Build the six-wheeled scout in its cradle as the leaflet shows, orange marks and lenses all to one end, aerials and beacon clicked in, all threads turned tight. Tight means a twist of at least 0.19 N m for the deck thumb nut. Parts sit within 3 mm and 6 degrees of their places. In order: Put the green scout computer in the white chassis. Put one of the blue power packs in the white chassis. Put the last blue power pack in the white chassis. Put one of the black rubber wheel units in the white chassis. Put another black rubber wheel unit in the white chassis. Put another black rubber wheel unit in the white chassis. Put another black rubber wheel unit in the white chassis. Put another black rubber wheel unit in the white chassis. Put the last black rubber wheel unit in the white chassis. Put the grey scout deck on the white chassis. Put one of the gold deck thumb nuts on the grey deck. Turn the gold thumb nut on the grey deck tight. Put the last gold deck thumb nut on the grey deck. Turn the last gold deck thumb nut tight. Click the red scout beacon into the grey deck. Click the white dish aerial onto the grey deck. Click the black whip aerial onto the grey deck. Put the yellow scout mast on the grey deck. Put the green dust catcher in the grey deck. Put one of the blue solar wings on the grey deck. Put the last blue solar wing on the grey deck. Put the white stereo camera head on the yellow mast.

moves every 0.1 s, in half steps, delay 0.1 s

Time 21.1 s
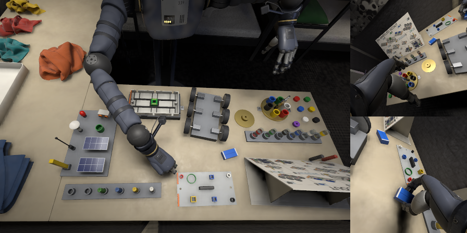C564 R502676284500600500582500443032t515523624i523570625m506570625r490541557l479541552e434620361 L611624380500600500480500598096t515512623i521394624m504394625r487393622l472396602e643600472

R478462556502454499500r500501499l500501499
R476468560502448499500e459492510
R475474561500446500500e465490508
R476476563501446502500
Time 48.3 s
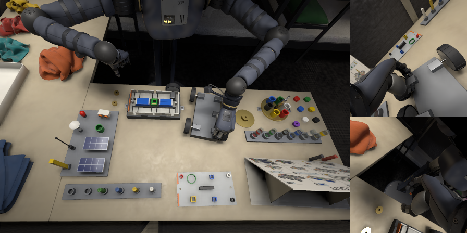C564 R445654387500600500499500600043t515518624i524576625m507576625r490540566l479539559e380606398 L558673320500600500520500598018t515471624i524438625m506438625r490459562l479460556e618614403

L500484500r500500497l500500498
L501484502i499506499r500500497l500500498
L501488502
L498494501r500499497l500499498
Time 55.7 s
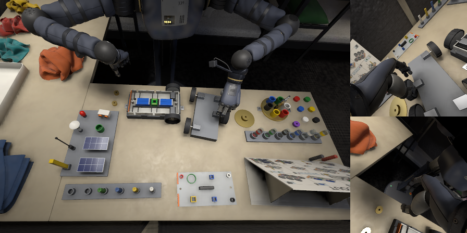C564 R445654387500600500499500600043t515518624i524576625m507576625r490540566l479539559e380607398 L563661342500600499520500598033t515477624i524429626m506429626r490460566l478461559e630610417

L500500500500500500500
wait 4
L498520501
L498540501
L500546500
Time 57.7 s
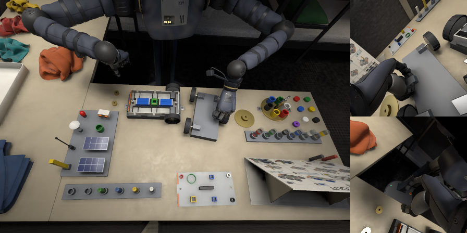C564 R445654387500600500499500600043t515518624i524576625m507576625r490540566l479539559e380607398 L563673342500600500519500598018t515471624i523438625m506437625r490460562l479461556e630615418

L500484500r500500497l500499498
L500488500t501490498l500500498
Lr500499497l500500498
hold
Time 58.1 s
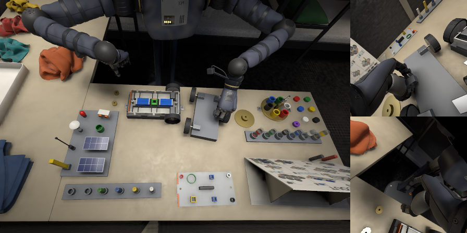C564 R445654387500600500499500600043t515518624i524576625m507576625r490540566l479539559e380607398 L563670342500600500519500598018t515470624i523438625m506437625r490460559l479460554e630614418

Lr500499498l500499498
L498496501
L496472501500502497500e498482494
L490444500499506498500r500499499l500499499e499468493
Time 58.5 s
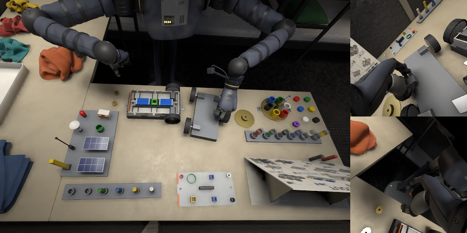C564 R445654387500600500499500600043t515518624i524576625m507576625r490540566l479539559e380606398 L562668342500600500520500598018t515470624i523438625m506437625r490459557l478459552e630613417

L467420501500516500500e495460484
L447410504502528499500e487462474
L421414504500540500500t500490497r499499499e473464460
L406434504500550500500e464470452
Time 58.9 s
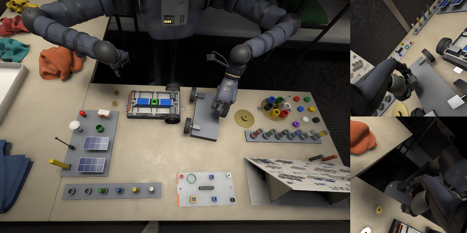C564 R445654387500600500499500600043t515518624i524576625m507576625r490540566l479539559e380606398 L551650343501600500539500592018t515470624i523438625m506437625r490458556l478458551e627605412

L398454504500554500500e457478447
L398472504500554500500
L398486504500552500500
L398494504498552501500
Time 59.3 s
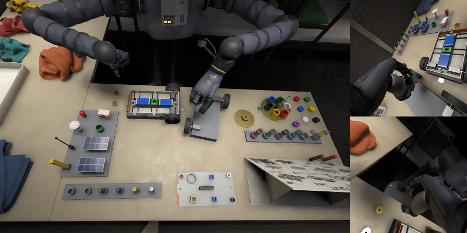C564 R445654387500600500499500600043t515518624i524576625m507576625r490540566l479539559e380606398 L529643344501600500572499569018t514470624i523438625m506437625r490457556l478458551e616602400

L400506506498554501500
L400514506497554500500
L400526506498554501500e421518453
L400536506498552501500
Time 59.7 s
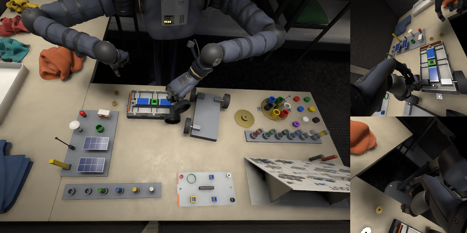C564 R445654387500600500499500600043t515518624i524576625m507576625r490540566l479539559e380606398 L507646345501600499594500534018t514470624i523438625m506437625r490457556l478458551e600606389

L407552505498550501500
L417562505498546501500
L438564503498532501500
L464560503498520501500
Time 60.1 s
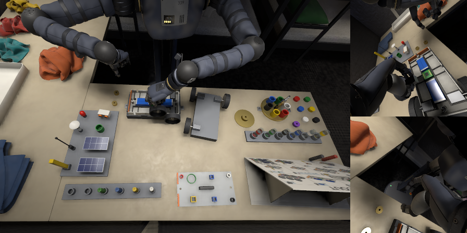C564 R445654387500600500499500600043t515518624i524576625m507576625r490540566l479539559e380606398 L489659346499600498600501503018t514470624i523438625m506437625r490457556l478458551e582615383

L484544503497510500500
L496528501
L500512500500500500500
hold
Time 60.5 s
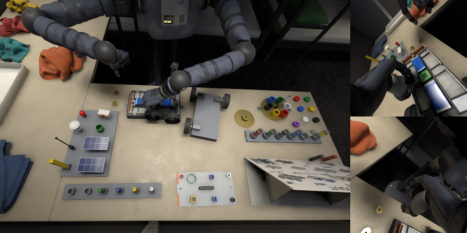C564 R445654387500600500499500600043t515518624i524576625m507576625r490540566l479539559e380606398 L486666346500600498600500498018t514470624i523438625m506437625r490457556l478458551e579619383

hold
hold
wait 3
L501506502498498501500
L501514502497498500500
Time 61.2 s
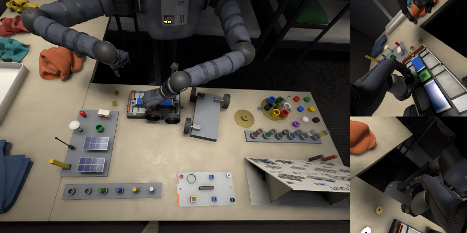C564 R445654387500600500499500600043t515518624i524576625m507576625r490540566l479539559e380606398 L486667346499600498600501499018t514470624i523438625m506437625r490457556l478458551e579620383

L503516500
L502514499
L502512499
L500512500e500500500
